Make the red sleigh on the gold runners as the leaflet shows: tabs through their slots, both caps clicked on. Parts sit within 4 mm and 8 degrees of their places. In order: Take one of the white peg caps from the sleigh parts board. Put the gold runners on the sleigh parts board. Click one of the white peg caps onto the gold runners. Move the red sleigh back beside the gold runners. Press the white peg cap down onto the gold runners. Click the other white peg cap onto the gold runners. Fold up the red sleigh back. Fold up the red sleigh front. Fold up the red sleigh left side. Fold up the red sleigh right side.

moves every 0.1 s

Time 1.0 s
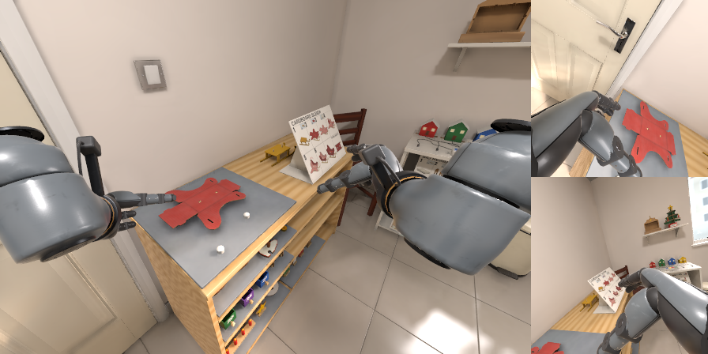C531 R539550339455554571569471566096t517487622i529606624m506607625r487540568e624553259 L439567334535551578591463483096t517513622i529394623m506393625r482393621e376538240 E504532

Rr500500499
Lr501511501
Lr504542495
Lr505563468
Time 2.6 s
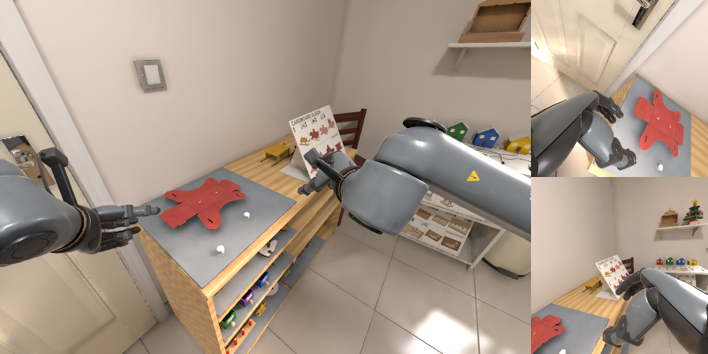C531 R527563351459571557558473577059t517508623i527583625m506584625r487540567e615558276 L435575330549549573577437491058t517491624i527417625m506417625r487460567e373550231 E504532

R470529529489494488500t500512500i499488500m500488500 L490515492493499484500t500489500i499512500m500512500
R470529529489494489500t500511500i500495500m500495500 L491516492493499484500t500490500i499512500m500512500
R469529529489494489500t500502500i500495500m500495500 L491516492493500484500t500491500i499506500m500505500e504518480
R469529529489494489500t500502500 L491516493493500485500t500500499i500501500
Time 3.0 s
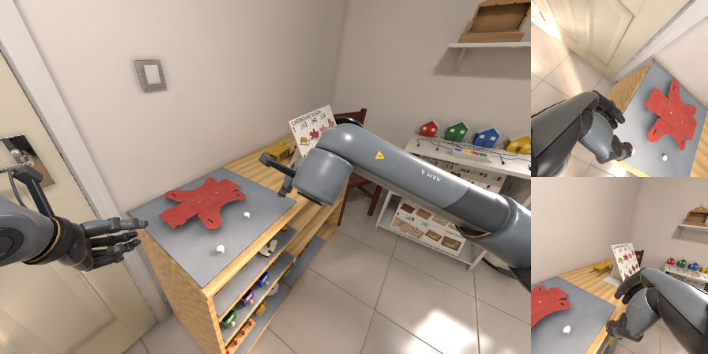C531 R515575361467584542548477585040t517518624i526575625m506575625r487540567e601561290 L432581327558544569562422498035t517480624i526429625m506429625r487460567e374560221 E504531

R470529529489494489500t500499500i500498500m500499500 L490516492493499485500t500491498i499507498m500506498r500500498
R470529530490494489500t501511499i500494499m500495499r500500499 L491516492493499484500t500499500i500502500m500502500r500500499
R469530530490494489500t500502500i500500499m500499500r500501500 L491516492493500484500t500493499i500504499m500503499
R469530529489494490500t500507499i500497499m500496499r500500499 L491516492493500484500t502480495i499509498m500509497r500500498
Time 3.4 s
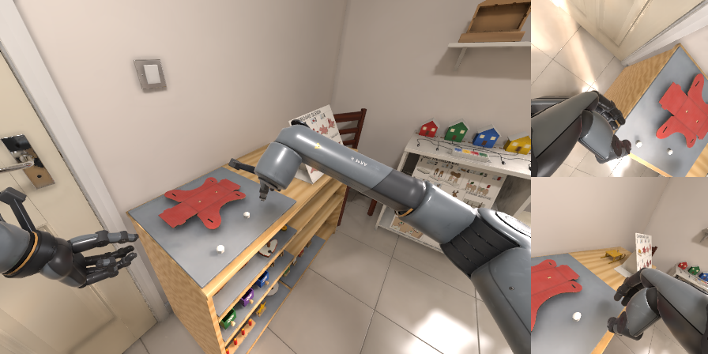C531 R501590375481596522535486593031t517523623i526571624m506571624r487541566e584560301 L427588323568536565540409509025t517474623i525433624m506432624r487460566e376567214 E504532

R469530529489494490500t499497500i500503500m500502500r500500501 L491516492493499484500t500497500i500501500m500502500r500500501
R470529529490494490500e447502512 L492514493494499487500t499506502i500495501m500497502
R471527528491494490500 L494511494495500490500
R476526524492496492500 L497507496497500494500
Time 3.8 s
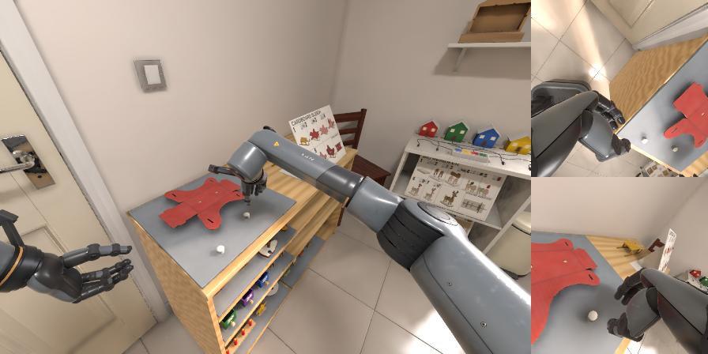C531 R489603386495600505525496597035t517521623i526573624m506573624r487540567e561561306 L425594320573528562522404517027t516475624i526431624m506431625r487460567e379573209 E504531

R480526519494497494500 L499503498499500497500t500502500
R488522512496498496500
R496515506e487498498 L500499500
R500509502e500498499
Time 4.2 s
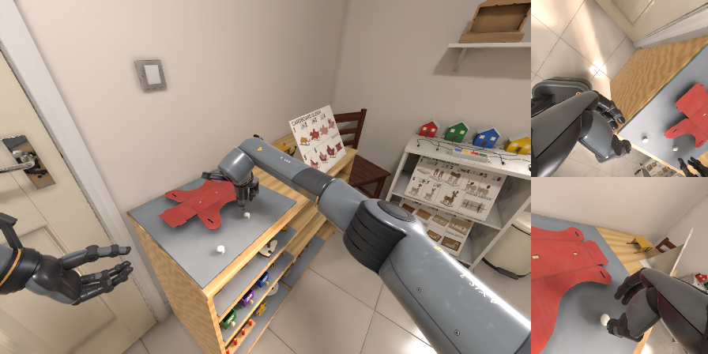C531 R485611390501600499523501597035t517521623i526573624m506573624r487540567e546560306 L425594320573527562521404518029t516476624i526430625m506431625r487460567e379574209 E504532

R501505501501500501500
hold
hold
hold
hold
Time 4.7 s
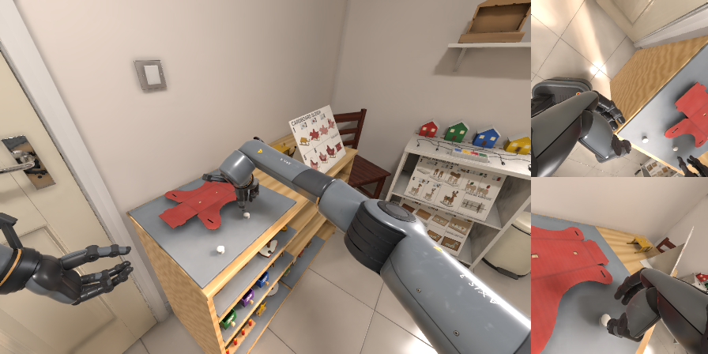C531 R485612390500600500522500597035t517521623i526573624m506573624r487540567e546560306 L424594320573527562521404518029t516476624i526430625m506431625r487460567e379574209 E504532

R500504499
R500508497
R500514496
R500518496
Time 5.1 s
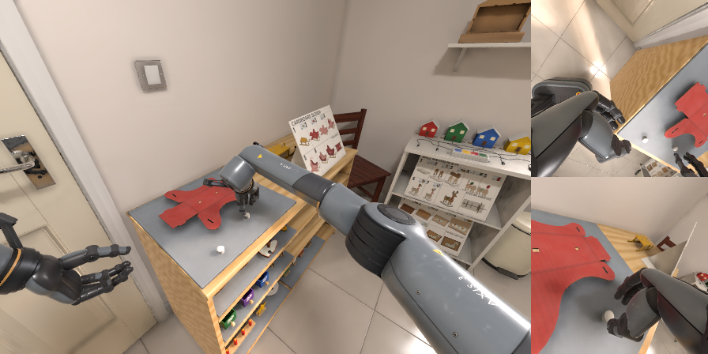C531 R485617389500600500523500597035t517521623i526573624m506573624r487540567e547562306 L424594320573527562521404518029t516476624i526430625m506431625r487460567e379574209 E504532

R499518497
R499515499
R500512500
R500509500
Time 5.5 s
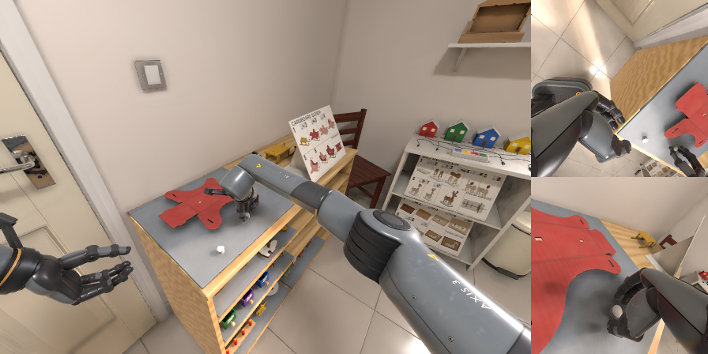C531 R484623389500600500522500597035t517521623i526573624m506573624r487540567e546564306 L424594320573527562521404518029t516476624i526430625m506431625r487460567e379574209 E504532

R501505500
hold
hold
R500502500
R500504500
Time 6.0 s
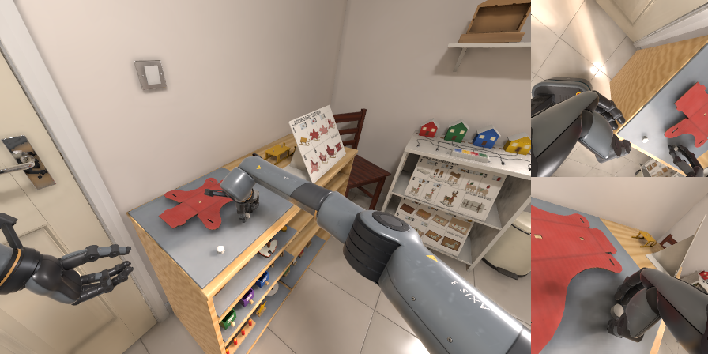C531 R484624389500600500522500597035t517521623i526573624m506573624r487540567e546565306 L424594320573527562521404518029t516476624i526430625m506431625r487460567e379574209 E504532

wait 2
Rt500500501
Rt501500501
Rt501502501i500499501m500498501
R501502500t500505500i500497500m500496500
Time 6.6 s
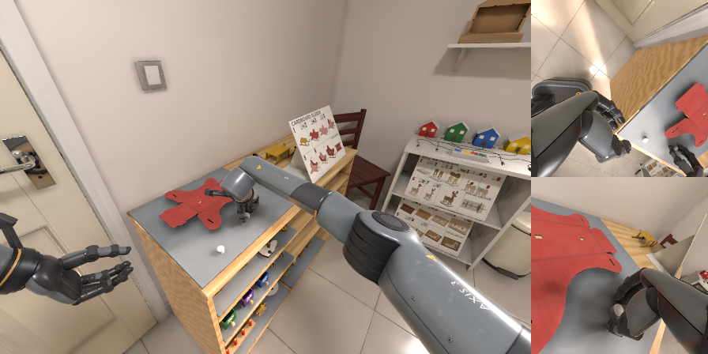C531 R484624389500600500522500597034t517522624i526572625m506572625r487540567e546565306 L424594320573527562521404517029t516476624i526430625m506431625r487460567e379574209 E504532

R501500500t500505500i500496500m500495500
Rt500506500i500495500m500495500
Rt500506500i500496500m500495500
Rt500505500i500495500m500495500
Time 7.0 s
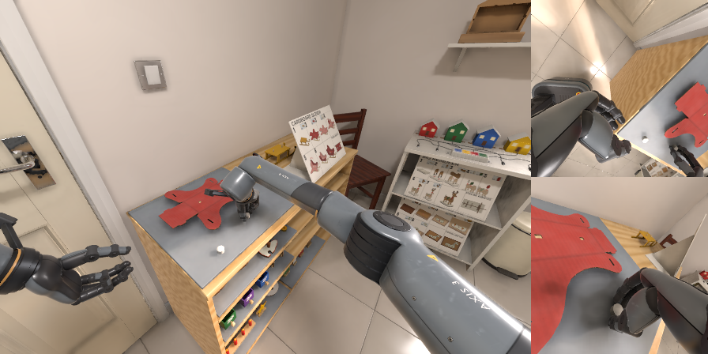C531 R484624389500600500522500597022t517527624i525567625m506566625r487540567e547565306 L424594320573527562521404518029t516476624i526430625m506431625r487460567e379574209 E504532

Rt500506500i500495500m500495500
Rt500506499i500495500m500495500
R501500501t500506499i500495500m500495500
R501495500t500503499i500499500m500499500
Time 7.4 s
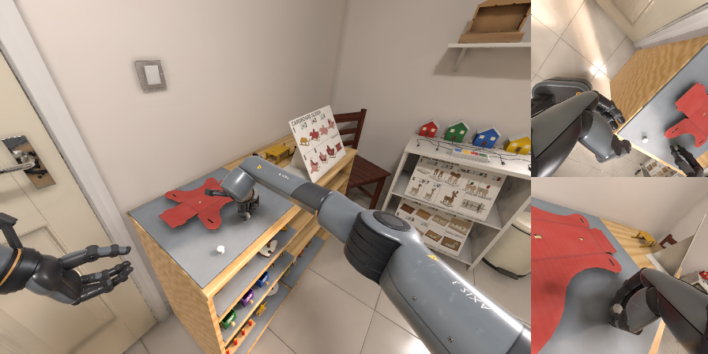C531 R485624389500600500523500597015t516530624i525562625m506562625r487540567e547565306 L424594320573527562521404518029t516476624i526430625m506431625r487460567e379574209 E504532

R501487499t501508498i500497499m500497498r500500499
R503477496501501500500t502514496i500495498m500494497r500500497
R507472490501503501500t502518494i499492497m500492496
R517476477503507502500t502517495r500500497
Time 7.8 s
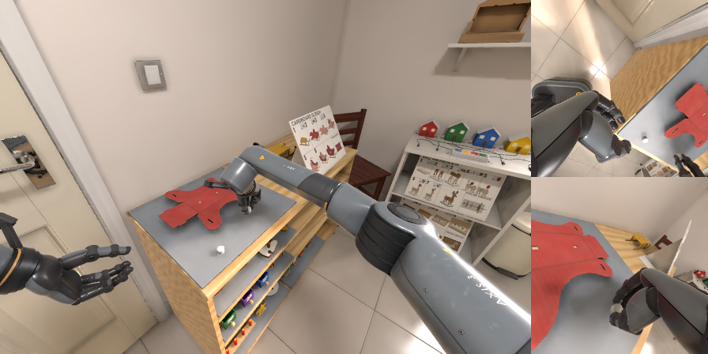C531 R487614386499600502526498597013t517532623i525562624m506562625r487540564e551561306 L425594320573527562521404518029t516476624i526430625m506431625r487460567e379574209 E504532

R528484465505510503500r500500497e549501499
R533489459506512504500t501516495m500492497r500500497e551505495
R533490458505512504500r500500497
R532489458505512504500
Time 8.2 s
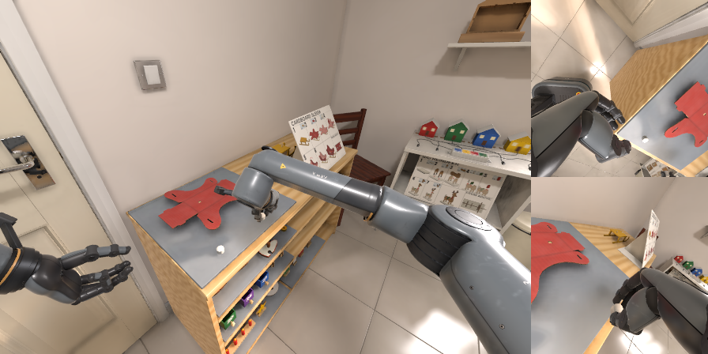C531 R500608369494599512542491590013t516532623i525562624m506562625r487540561e572562305 L424594320573527562521404518029t516476624i526430625m506431625r487460567e379574209 E504532

R533490458505513504500r500500497
R533490458505513504500e534490488
R533490458505512503500e532484487
R532489458505512503500r500501498e528474487 L500500500
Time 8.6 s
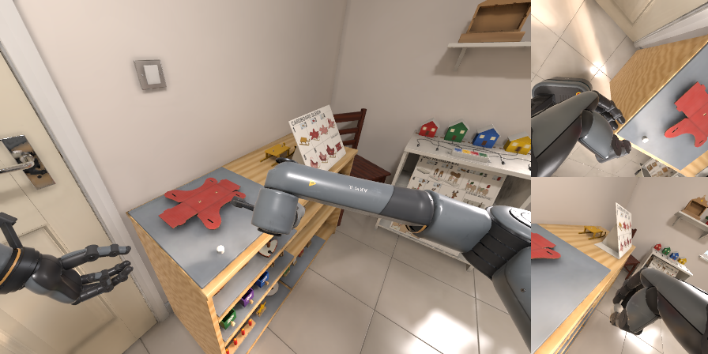C531 R514603351491597523558487580013t516532623i525562624m506562625r487540558e588558299 L424594320573527562521404518029t516476624i526430625m506431625r487460567e379574209 E504531

R532490458505513503500e525469486
R530491461505512503500e520474486
R526492467504510503500r500502499e517475486
R519495476502508502500e511481490
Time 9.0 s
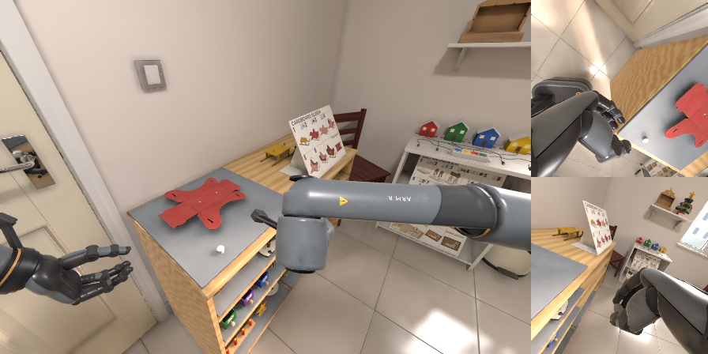C531 R525599336490594532571484569013t516532623i525562624m506562625r486542556e598546293 L424594320573527562521404518029t516476624i526430625m506431625r487460567e379574209 E504532

R511496486501505501500e505486494
R505499493e501490497
R502499497500501500500e499492499
hold
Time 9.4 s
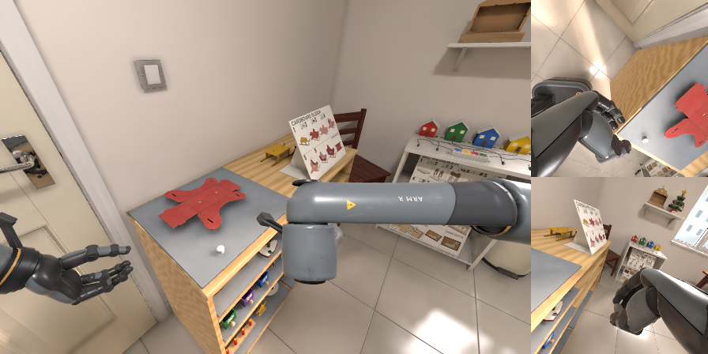C531 R528598333491594533573484566013t516532623i525562624m506562625r486543556e600541291 L424594320573527562521404518029t516476624i526430625m506431625r487460567e379574209 E504532

R500500500
hold
hold
hold
R500496500 L500497500
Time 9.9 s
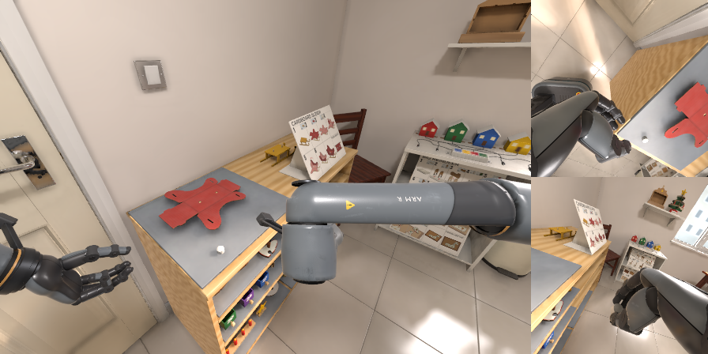C531 R527598333491594533573484566013t516532623i525562624m506562625r486543556e599541291 L424594320573527562521404518029t516476624i526430625m506431625r487460567e379574209 E504532

R500491500e500490500 L500491500e499490500
R500484500e500483500 L500484500e500482500
R500479500e500479500 L500479499e500478500
R501475499e500478499 L501475499e499480501
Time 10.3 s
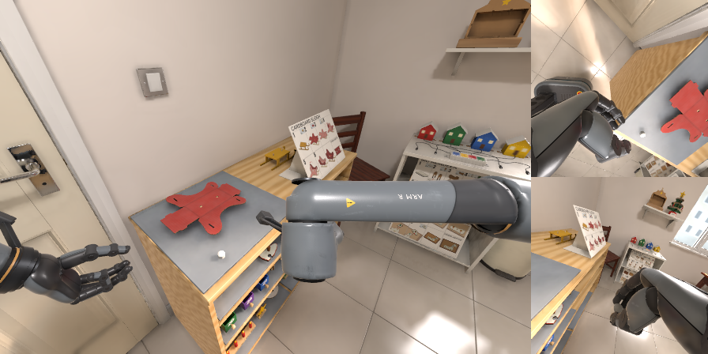C531 R527597333491594533573484566013t516532623i525562624m506562625r486543556e599541291 L424593320573527562521404518029t516476624i526430625m506431625r487460567e379574209 E504531

R501478500e500480499 L501478500e499482502
R500483500e500483500 L500482501e500483501
R500483500e499483501 L500482500e500482500
R500480500e500481500 L500480500e500481500
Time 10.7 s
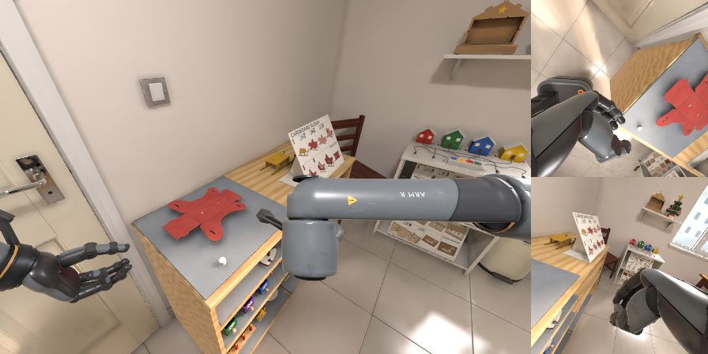C531 R528596333491594533573484566013t516532623i525562624m506562625r486543556e600541291 L425592320573527562521404518029t516476624i526430625m506431625r487460567e379574209 E504532

R500480500e500481500 L500481500e500481500
R500480500e500480500 L500481500e500480500
R500482500e499481501 L500481500e500480500
R500480500e500480500 L500479500e500480500
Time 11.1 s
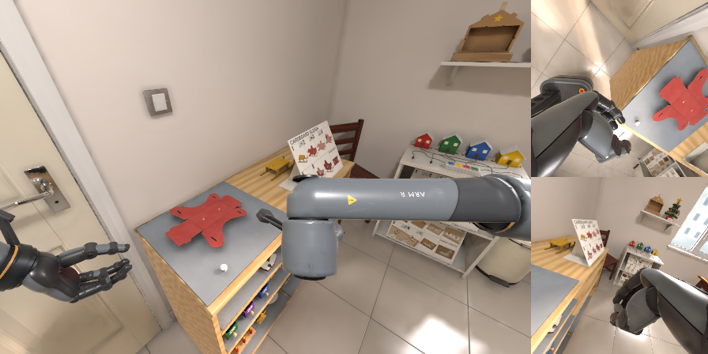C531 R527596333491594533573484566013t516532623i525562624m506562625r486543556e600540291 L425592320573527562521404518029t516476624i526430625m506431625r487460567e379573209 E504532

R500481499e500481500 L500481500e500481500
R500481500e500481500 L500482500e500481500
R500482500e500481500 L500482500e500481500
R500482500e500481500 L500481500e500481500
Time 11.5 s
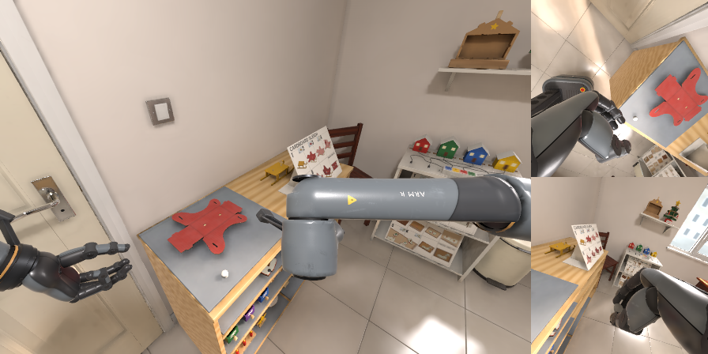C531 R527596333491594533573484566013t516532623i525562624m506562625r486543556e599541291 L424592320573527562521404518029t516476624i526430625m506431625r487460567e379574209 E504532

R500481500e500482500 L500481500e500482500
R500482500e500482500 L500483499e500482500
R501487500t503515495m500491496e500485501 L500487500e501484499
R500493500e500490501 L500492500e501488499
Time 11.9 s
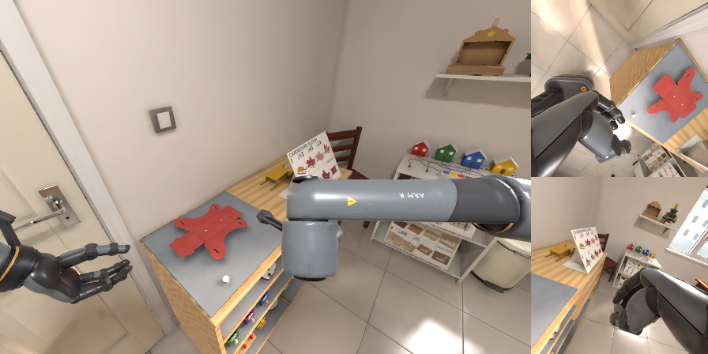C531 R528597333491594533573484566013t516532623i525562624m506562625r486543556e600540291 L424593320573527562521404518029t516476624i526430625m506431625r487460567e379573209 E504532

R500498500
hold
hold
hold
hold
